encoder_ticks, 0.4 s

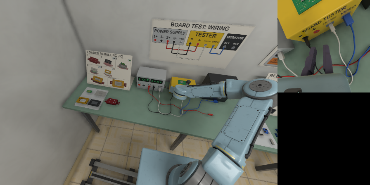R joints 38 67 61 119 -150 76 -86, 624 -5 94, 63 -20 -75, -31 -95 -1, 18. Torso joints 524. Base. Camera 16 200 748, 64 13 -76, 20 -98 0
2483,2810,2747,3397,346,2910,1070,18,524,0,0,2048

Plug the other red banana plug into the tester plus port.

2503,2794,2729,3413,368,3018,1158,21,523,0,0,2048
